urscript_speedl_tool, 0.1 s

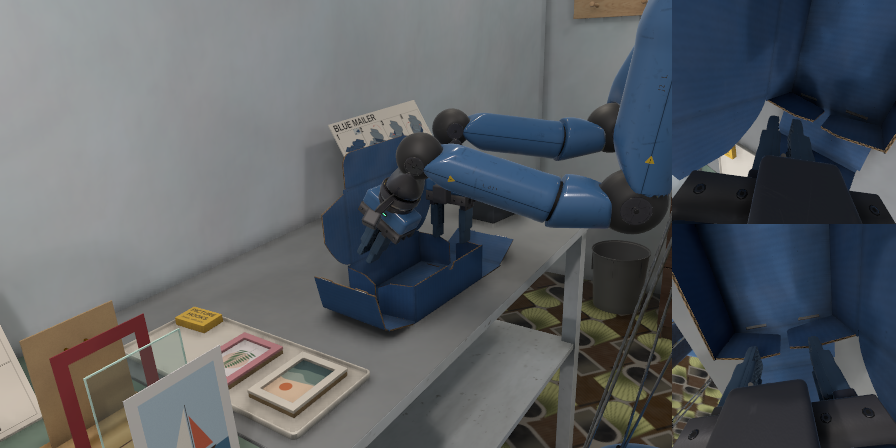R 208 454 1183, -1 100 0, -73 -1 68, 54. L 31 414 1018, -38 85 36, 62 53 -58, 13. Base. Camera 535, -3 33 94, 100 8 0

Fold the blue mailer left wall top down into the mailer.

speedl(in_tool([0.000, 0.000, 0.000, 0.00, 0.00, 0.00]), a=5) # right
rq_move(106) # right
speedl(in_tool([0.000, 0.000, 0.000, 0.00, 0.00, 0.00]), a=5) # left
rq_move(220) # left
set_base([0.000, 0.000, 0.00])
